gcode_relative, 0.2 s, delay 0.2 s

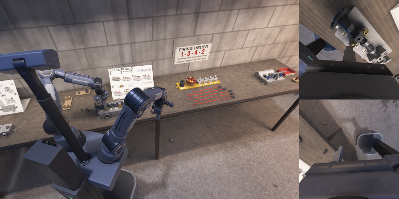R 381 -388 185, 0 0 -100, -100 -1 0, 40. L 410 81 146, 1 0 -100, 92 -40 1, 0. Base. Camera -348 -550 1037, 70 22 -68, 28 -96 -2

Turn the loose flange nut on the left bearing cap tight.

T1 G91 G1 X0.7 Y0.4 Z-0.1
T2 G91 G1 X17.3 Y-13.6 Z-0.4
